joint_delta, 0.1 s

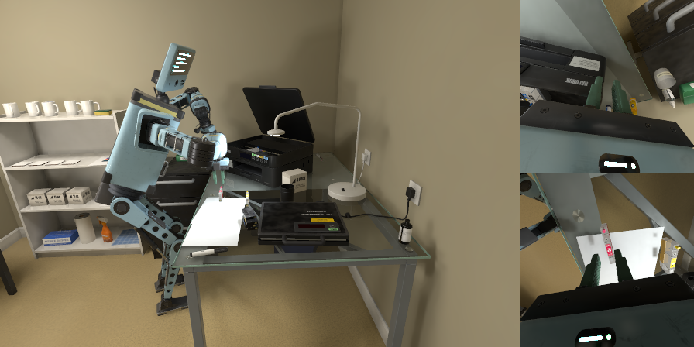R joints 101 71 -89 142 75 -86 3, 321 -275 97, 0 0 -100, 93 -36 0, 26. L joints 140 31 -107 134 86 -84 123, 393 128 204, 28 12 -95, -38 93 1, 19. Torso joints 394. Base. Camera 19 -1606 621, 35 87 -34, 92 -38 -3

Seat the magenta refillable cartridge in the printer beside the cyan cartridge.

R500499500500500499501500 B500500500
